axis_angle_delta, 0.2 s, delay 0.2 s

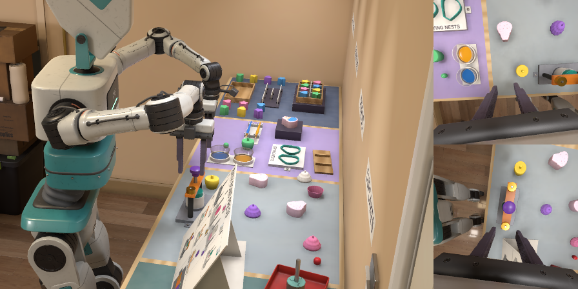R 388 -49 185, 1 0 -100, 99 -16 1, 56. L 437 255 147, 0 0 -100, -8 -100 0, 46. Base. Camera 444 -1747 1049, 1 91 -42, 100 0 4

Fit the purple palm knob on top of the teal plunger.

right position: -1.3 -7.4 -3.4; rotation: -0.81 0.59 0.00 0.3
left position: 0.0 0.0 0.0
base: 0.0 0.0 0.0
